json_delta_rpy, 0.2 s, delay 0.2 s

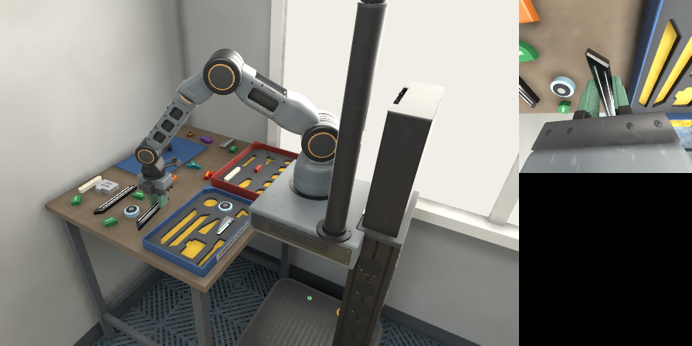R 510 214 888, 0 0 -100, -99 -17 0, 23. Base. Camera -226 857 1606, 41 -73 -55, -87 -50 1

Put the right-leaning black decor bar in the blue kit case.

{"arm": {"position": {"x": -35.7, "y": -7.9, "z": -3.0}, "rotation": {"roll": 0.0, "pitch": 0.0, "yaw": -3.5}, "grip": 0.00}}
